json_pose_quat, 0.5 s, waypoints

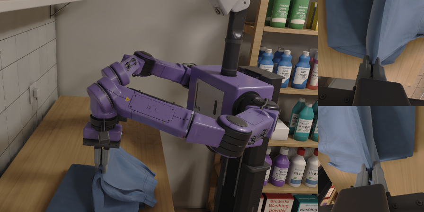R 542 94 1036, 4 4 -100, 92 -39 3, 11. L 611 254 1036, 2 -1 -100, -92 39 -2, 8. Base. Camera 787 987 1492, -39 -86 -34, -92 39 8
{"right": {"position": [0.542, 0.094, 1.036], "rotation": [0.004, -0.834, -0.551, -0.030], "gripper": 0.011}, "left": {"position": [0.611, 0.254, 1.036], "rotation": [0.007, -0.552, 0.834, -0.008], "gripper": 0.008}, "base": [0.000, 0.000, 0.000]}

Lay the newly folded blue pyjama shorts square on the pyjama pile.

{"right": {"position": [0.602, 0.068, 0.976], "rotation": [0.001, -0.832, -0.551, -0.067], "gripper": 0.008}, "left": {"position": [0.671, 0.228, 0.976], "rotation": [0.020, -0.550, 0.835, -0.030], "gripper": 0.007}}
